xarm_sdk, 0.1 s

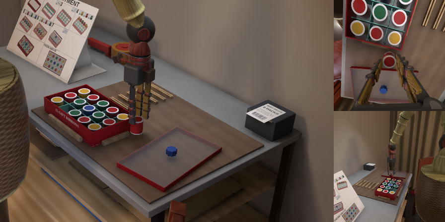R 448 -278 95, 1 0 -100, 99 15 1, 39. Base. Camera -626 -1236 913, 69 54 -49, 64 -76 7
arm.set_servo_cartesian([448.3, -277.8, 95.1, 179.7, 0.1, 98.7])
arm.set_gripper_position(252)
base.move(0.0, 0.0, 0.0)

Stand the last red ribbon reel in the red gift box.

arm.set_servo_cartesian([445.1, -270.7, 126.0, 179.7, 0.0, 107.0])
arm.set_gripper_position(194)
base.move(0.1, 0.0, 0.0)
